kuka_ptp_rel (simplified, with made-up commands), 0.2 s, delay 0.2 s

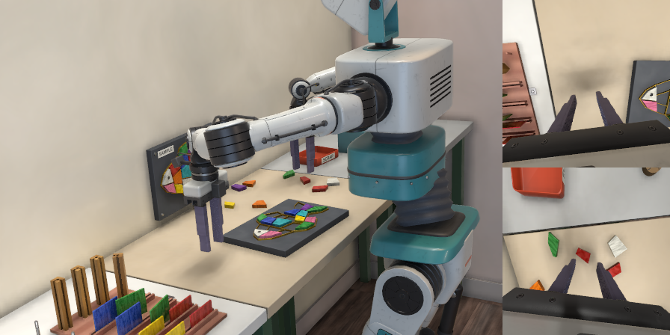R joints 84 58 -100 94 -94 76 -37, 475 -332 57, 0 1 -100, -96 27 0, 51. L joints 86 67 -100 114 -97 78 -130, 400 315 74, 0 0 -100, 3 -100 0, 49. Torso joints 387. Base. Camera -524 1591 751, 50 -81 -30, -86 -51 -8

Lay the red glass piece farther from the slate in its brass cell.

R: PTP_REL {A1 -0.90, A2 -0.32, A3 -0.11, A4 -1.38, A5 0.09, A6 -0.88, A7 -0.23}
